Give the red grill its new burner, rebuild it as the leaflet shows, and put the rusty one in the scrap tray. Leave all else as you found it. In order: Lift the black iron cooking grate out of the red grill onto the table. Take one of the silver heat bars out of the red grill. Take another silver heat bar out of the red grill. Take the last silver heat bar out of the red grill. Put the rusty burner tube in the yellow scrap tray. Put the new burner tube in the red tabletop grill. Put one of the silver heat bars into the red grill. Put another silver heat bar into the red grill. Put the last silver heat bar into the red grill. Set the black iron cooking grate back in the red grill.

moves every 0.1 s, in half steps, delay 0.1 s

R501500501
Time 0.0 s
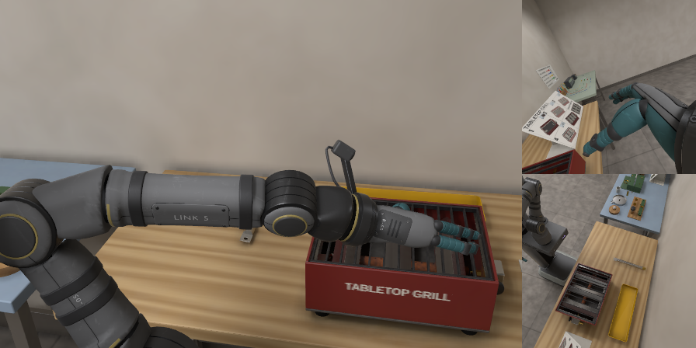C528 R552603399562545564572500431081t513490603i518589604m503590605e425587386

R501494501
R501480501e500482500
R501462501e500464500
R501448501e500450500
R501444501e501448501
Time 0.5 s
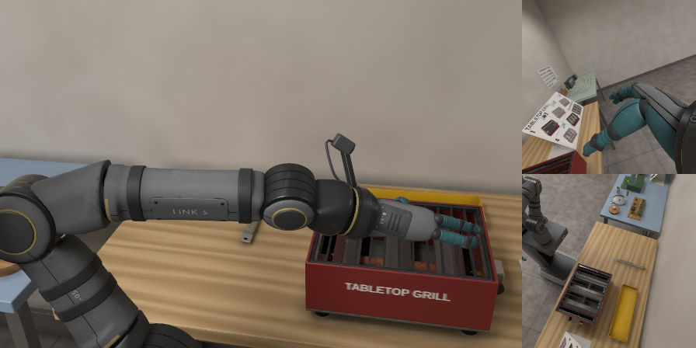C528 R552599399562545565572500431081t513490603i518589604m503590605e425582386

R501446501e501448501
R503456503e501448499
Re500464497
R501492501
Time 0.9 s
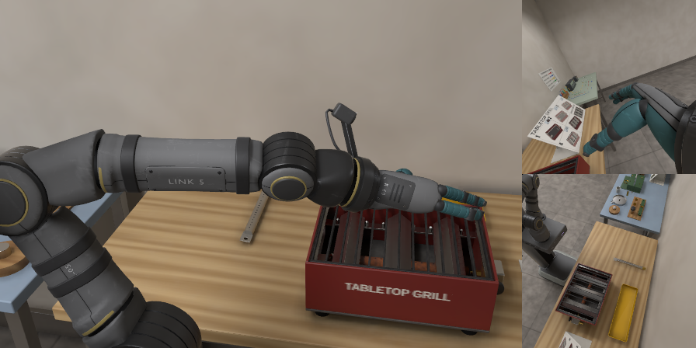C528 R552589399562545565572500431081t513490603i518589604m503590605e426573386

R501500501
hold
hold
hold
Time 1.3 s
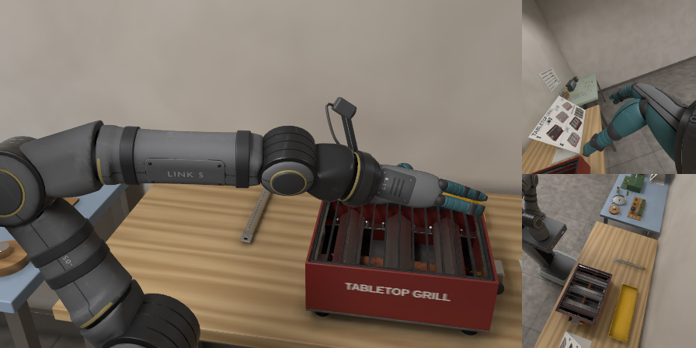C528 R552589399562545565572500431081t513490603i518589604m503590605e425573386

B502502501
B509509504
B519521508
B529532512
B535539516
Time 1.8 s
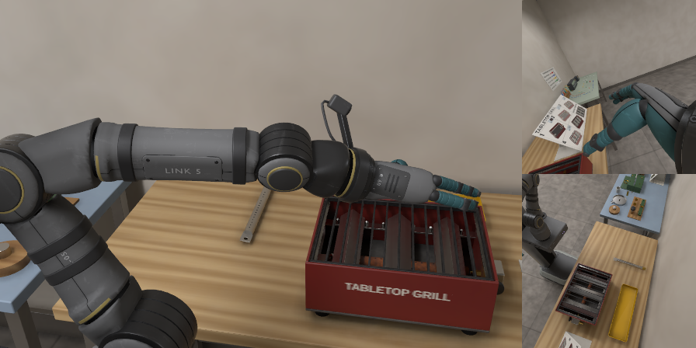C528 R549589407560545566573501432081t513490603i518589604m503590605e420573394

B538541517
B535538516
B529531512
B518520508
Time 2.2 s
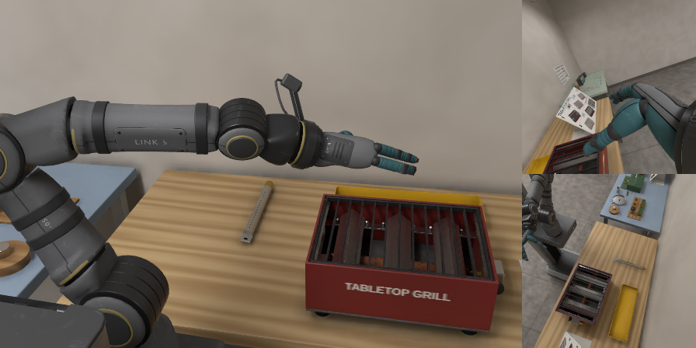C528 R535589431558545568576500435081t513490603i518589604m503590605e408573410

hold
hold
hold
hold
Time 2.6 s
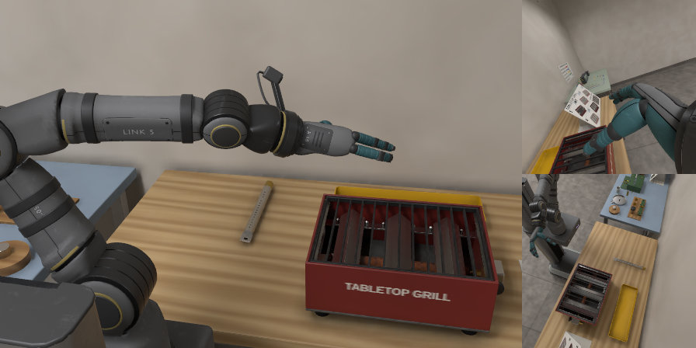C528 R532589435557545569577500436081t513490603i518589604m503590605e407573412

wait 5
Ri501500500m501500500
Ri502500500
Rm502500500
hold
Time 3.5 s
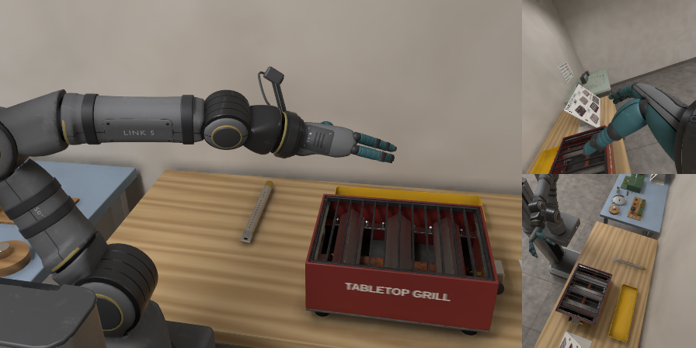C528 R532589435557545569577500436081t513490603i520589604m505590605e406573412

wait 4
R504500505498498501500
R509500513498494504500
R515502524497490508500
R523504536493484514500e543476479
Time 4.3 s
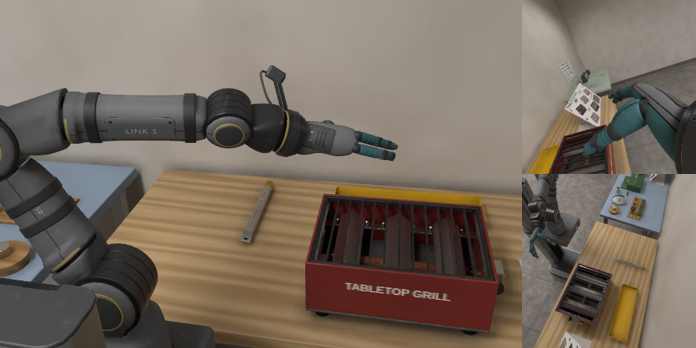C528 R533589437554547570579501438081t513490603i520589604m506590605e409572412

R529508546490480516500e559470470
R537514555487476519500e576466468
R545522561483474523500e592468475
R551532567478472524500e607472483
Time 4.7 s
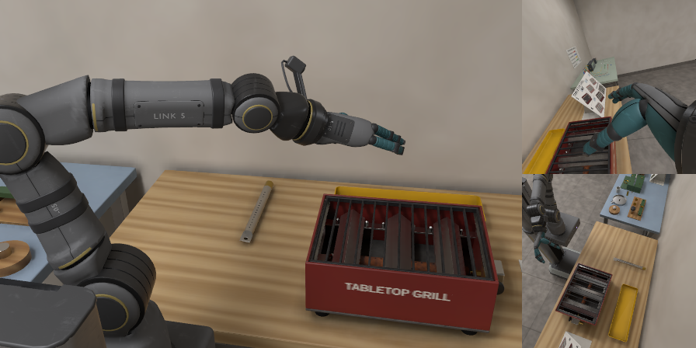C528 R539592446537558572586507450081t513490603i520589604m506590605e421566407

R556546571473472526500e619480494
R559560574468472525500e627488509
R561574577463474524500
R560586578459476520500
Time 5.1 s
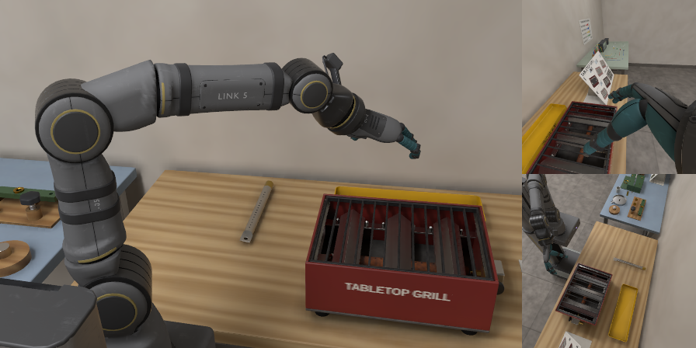C528 R548603459514576564592514464081t513490603i520589604m506590605e444563407

R557596578455480518500e622528555
R550602576451482514500e608540570
R541602575450484509500
R533598572450486504500
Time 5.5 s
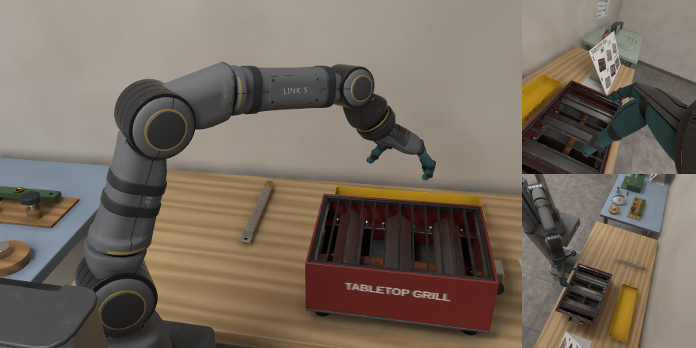C528 R558621471498592539595514471081t513490603i520589604m506590605e465570418

R527592564455490500500
R519582558459490496500
R512570550464492495500
R505556543469492492500
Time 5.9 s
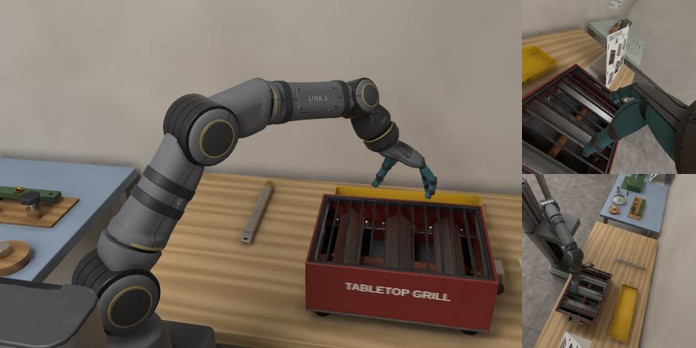C528 R562637481497599512596506474081t513490603i520589604m506590605e475580432

R503542534475494493500
R501526523485496495500
R501514513492498497500
hold
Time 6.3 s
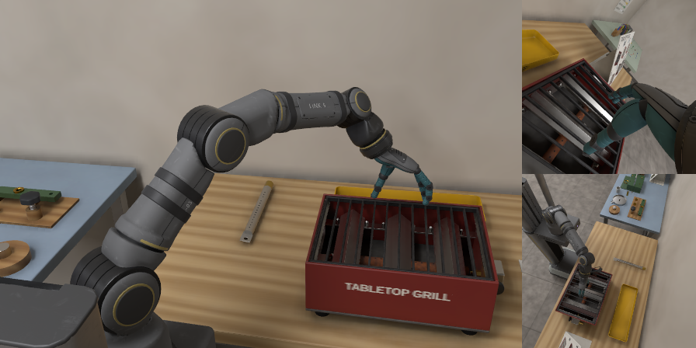C528 R562643486500600500597500477081t513490603i520589604m506590605e477586438

hold
hold
R502514499t500504501i500492501m500495500
R503534497
R503560497t500504501i500494500m500495500
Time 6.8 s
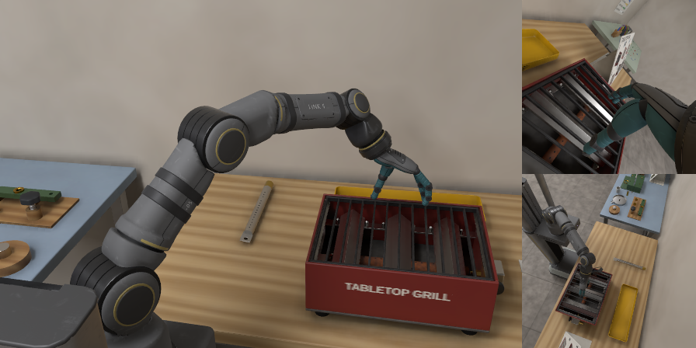C528 R562645486500600500597500477081t513492604i520584605m506587605e477587439

R504572499t500506500i500498500m500495500
R504568499t500505501i500498500m500498500
R504550499t500517502i500492501m500492500
R503528500t500502500i500499500m500499500
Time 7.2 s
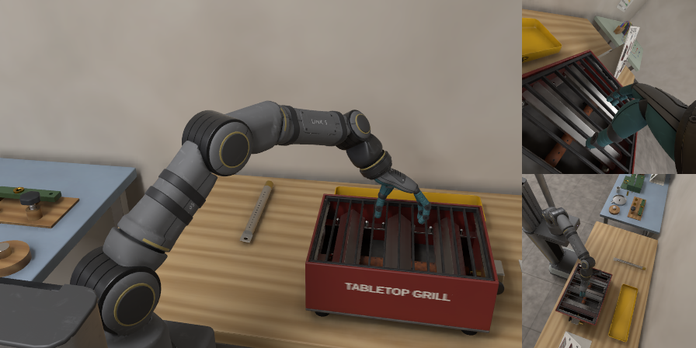C528 R563657485500600500597500477070t513498605i520579605m505582605e479590440

Rt500513500i500494501m500493500
Rt500494499i500504500m500501500
hold
Rm500503500
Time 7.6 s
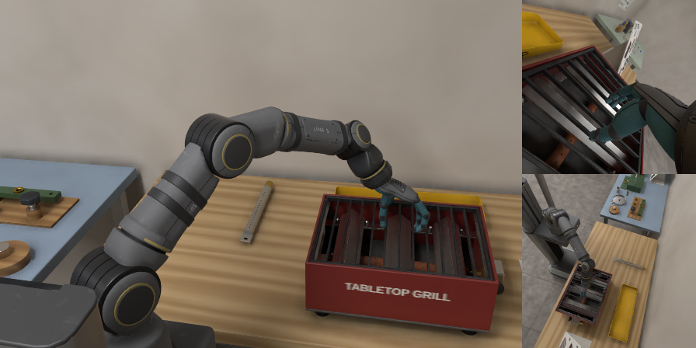C528 R563659485500600500597500477060t513505606i520577606m505578605e479590441

Rt500496499
hold
hold
hold
R500506500500502500500
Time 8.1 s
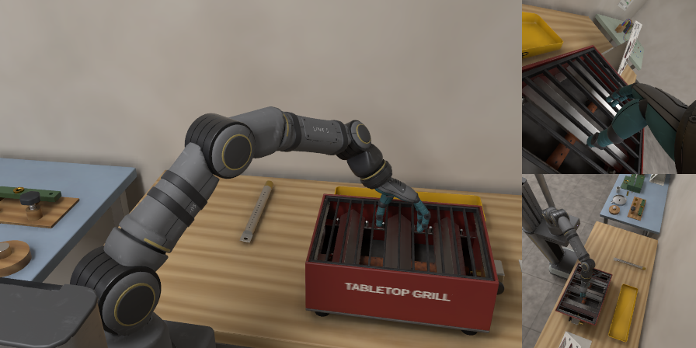C528 R563659485500600500597500477069t513499604i520580606m505580605e479590441

R500514500
R500522500
R500522500t500503500i500499500m500497500
R500520500t500505500i500497500m500495500
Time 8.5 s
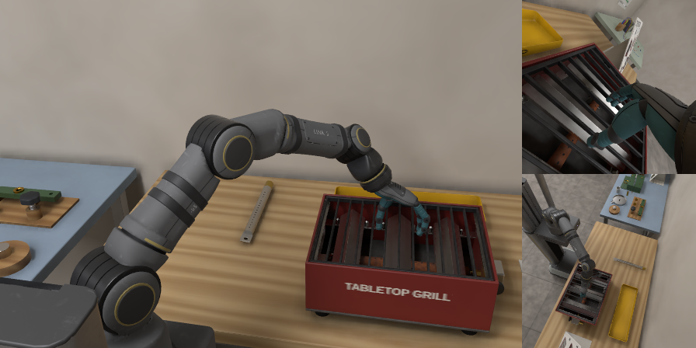C528 R563662485500600500597500476068t513499604i520580606m505579605e479591442

R500518500t500505500m500495500
R500512500t500505500i500497500m500495500
Rt500505500i500497500m500495500
Rt500505500m500500499
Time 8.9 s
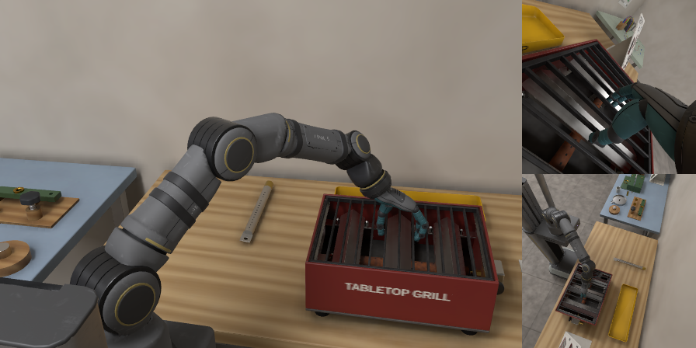C528 R563665485500600500597500476057t513505604i520575606m505574605e480592442

Rt499500500i500497500m500501500
hold
Rt500507500i500499500m500496500
Rt502524498i500491500m500488499
Rt503537492i499484499m499482497
Rt504540489i499481498m499480496
Ri499480498m499479495
Rt504539488
hold
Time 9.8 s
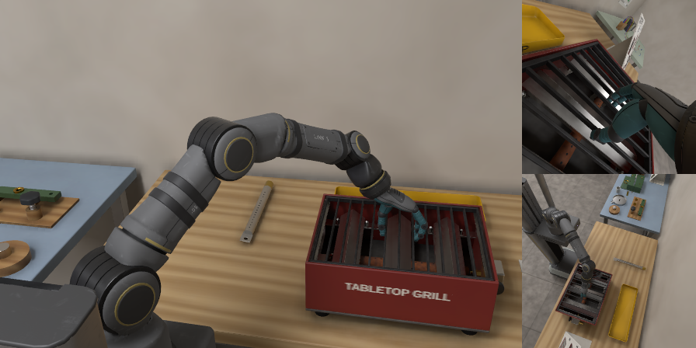C528 R563665485500600500597500476053t513508605i520574606m505574605e480592442

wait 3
R502492499
R502484499
R502474499
R500464500
R498450501
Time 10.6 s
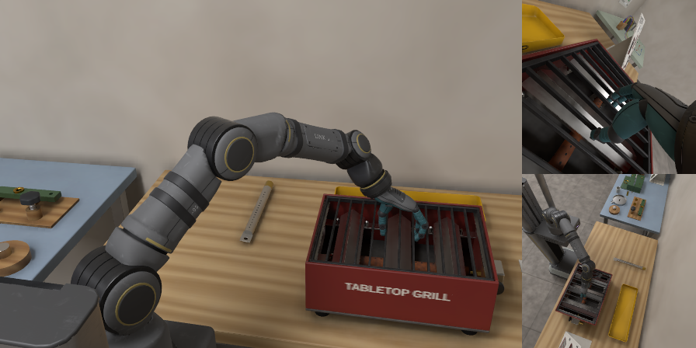C528 R564664485500600500597500476053t513508605i520574606m505574605e479591442

R499438498
R500442500
R499452498
R497474500
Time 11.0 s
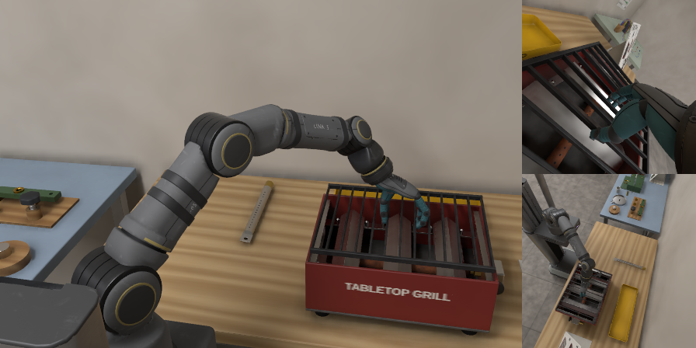C528 R564655485500600500597500476053t514508605i520574606m505574605e478589440

hold
hold
hold
hold
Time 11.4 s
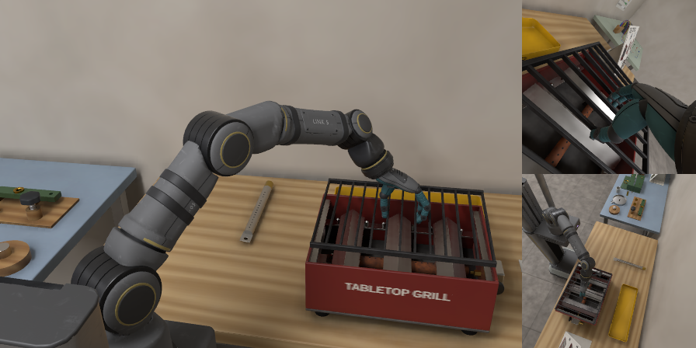C528 R564654485500600500597500476053t514508605i520574606m505574605e478589440

hold
hold
hold
hold
